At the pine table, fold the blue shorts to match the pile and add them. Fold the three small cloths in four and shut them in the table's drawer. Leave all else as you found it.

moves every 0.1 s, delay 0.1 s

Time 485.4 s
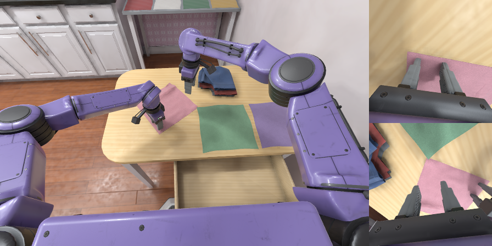C558 R506631376500600500471500404042e560561313 L468660344500600501436499577041e403583296 E497558

R492505501500479500500 L493502468
R492506500500479500500 L493502468
R491505500500479500500 L493502468
R491505500500479500500 L493502468
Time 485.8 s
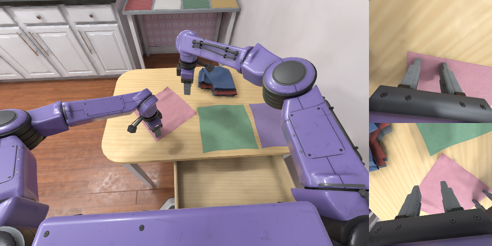C558 R504632376500600500493500400042e558563313 L466660335500600501436499577041e398583292 E497558

R491505500500480500500 L493501468
R493504501500482500500 L494501472
R494504501500486500500 L496501478
L497501486
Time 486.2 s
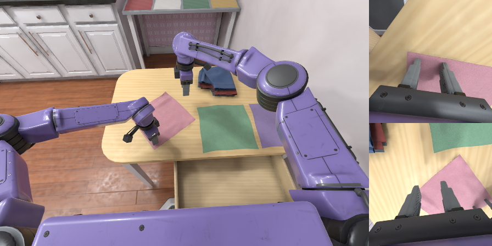C558 R501634376500600500516500401042e555565313 L464660325500600501436500577041e393582288 E497558

hold
hold
hold
hold
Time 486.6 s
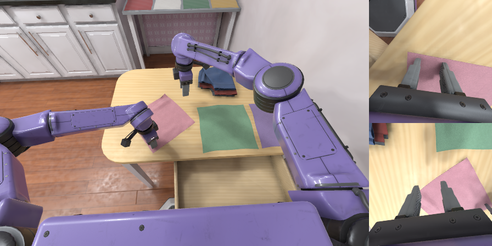C558 R500635376500600500523500403042e554566313 L464660322500600500436500577041e391582287 E497558

R499501499500497500500 L500498499
R498503498500494500500 L500493499
R495507496500489500500 L499488500
R492511495500485500500e499509500 L498483502
R489515493501481500500 L493482508
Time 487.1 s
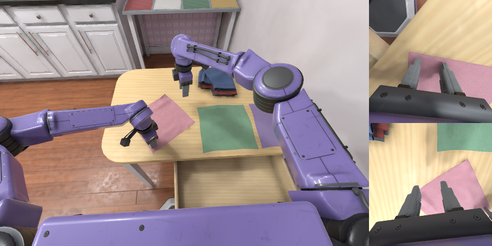C558 R499636375500600500530500405042e554567313 L464658322500600500436500577041e391582287 E497558

R488518492501479500500 L486483515
R487521491500479500500 L477485524
R486522491500479500500 L471486531
R487521492500482500500 L470489532
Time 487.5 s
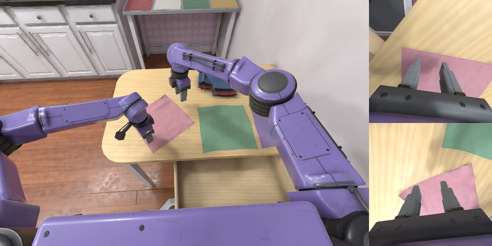C558 R495642373500600500550500414042e553571313 L459653327500600500436500577041e389579286 E497558

R489517493500485500500 L474492528
R493512495 L482495519
hold
hold
